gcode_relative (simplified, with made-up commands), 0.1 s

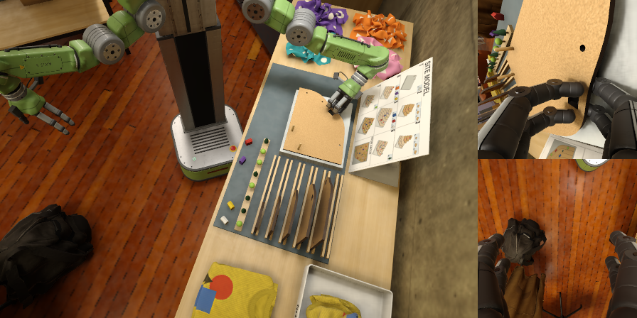R 268 -548 222, 0 0 -100, 54 84 0, 126, tips 18 -74 147, 18 74 147, -18 74 147, -18 -74 147. L 416 459 75, 27 -66 -70, -25 65 -71, 0, tips 18 33 145, 18 19 122, -18 14 124, -18 35 145. Base. Camera 943 -100 1028, -41 14 -90, 29 96 1

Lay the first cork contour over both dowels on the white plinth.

T2 G91 G1 X0.0 Y0.0 Z0.0 A0.0 B0.0 C0.0 S3.5
T2 M100 (thumb) 0.0 0.9 -0.3
